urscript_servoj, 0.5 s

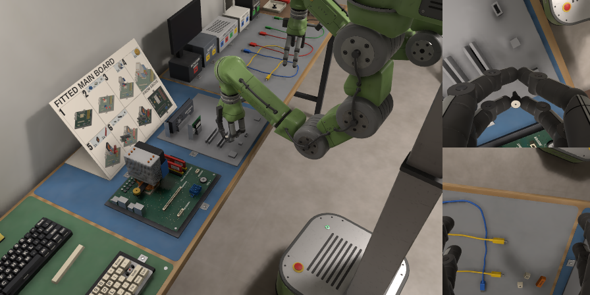R joints 6 -18 77 58 112 157 -4, 479 -237 160, 0 0 -100, -34 94 0, 126, tips 18 -74 147, 18 74 147, -18 74 147, -18 -74 147. L joints 0 -11 35 91 117 153 97, 445 196 68, 0 -2 -100, -95 32 -1, 0, tips 18 7 146, 18 -6 146, -18 -12 147, -18 12 147. Torso joints 747. Base. Camera -148 957 930, 46 -56 -69, -78 -63 -2
servoj([0.0973, -0.3193, 1.3356, 1.0108, 1.9540, 2.7416, -0.0641]) # right
rq_move(0) # right
set_thumb([0.018, -0.074, 0.147]) # right
set_index([0.018, 0.074, 0.147]) # right
set_middle([-0.018, 0.074, 0.147]) # right
set_ring([-0.018, -0.074, 0.147]) # right
servoj([0.0085, -0.1899, 0.6155, 1.5829, 2.0348, 2.6722, 1.6941]) # left
rq_move(255) # left
set_thumb([0.018, 0.007, 0.146]) # left
set_index([0.018, -0.006, 0.146]) # left
set_middle([-0.018, -0.012, 0.147]) # left
set_ring([-0.018, 0.012, 0.147]) # left
set_torso([0.747])
set_base([0.000, 0.000, 0.0000])

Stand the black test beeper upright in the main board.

servoj([0.3073, -0.1227, 0.6284, 1.4778, 2.0765, 2.6237, 1.4362]) # left
set_thumb([0.018, 0.005, 0.145]) # left
set_index([0.018, -0.002, 0.144]) # left
set_middle([-0.018, -0.006, 0.145]) # left
set_ring([-0.018, 0.006, 0.145]) # left
